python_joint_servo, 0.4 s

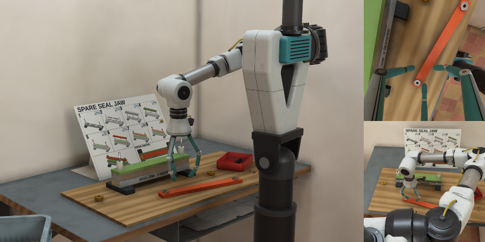R joints 81 36 -104 105 -102 75 93, 418 -77 78, -1 -2 -100, -93 36 0, 59, tips 0 -36 199, 31 18 199, -31 18 199. Torso joints 465. Base. Camera -739 1330 674, 62 -76 -22, -77 -63 0
arm.servo_j([1.422, 0.627, -1.815, 1.840, -1.787, 1.310, 1.623])
arm.gripper.move(0.059)
arm.move_thumb(0.000, -0.036, 0.199)
arm.move_index(0.031, 0.018, 0.199)
arm.move_middle(-0.031, 0.018, 0.199)
torso.move(0.465)
base.move(0.000, 0.000, 0.000)

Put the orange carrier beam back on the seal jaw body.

arm.servo_j([1.423, 0.849, -1.878, 2.012, -1.858, 1.248, 1.592])
